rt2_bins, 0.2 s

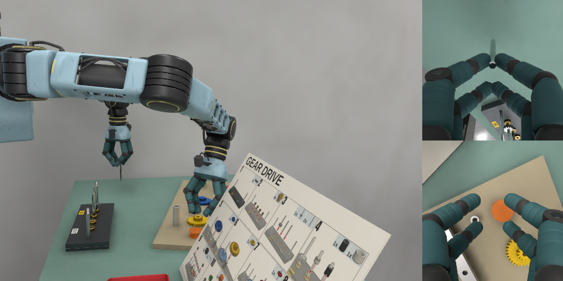R 425 -371 91, -37 -11 -92, -31 95 1, 25, tips 19 -20 131, 19 20 131, -19 20 131, -19 -20 131. L 454 100 119, 0 0 -100, 53 -85 0, 2, tips 19 9 130, 19 -9 130, -19 -6 129, -19 5 129. Base. Camera -170 -998 424, 69 70 -17, 72 -70 3

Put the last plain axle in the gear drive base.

0 132 120 113 128 127 118 200 128 128 128 128 128 128 128 128 128 128 128 128 128 128 128 128 128 128 255 128 128 128 128 128 128 128 128 128 128 128 128 128 128 128
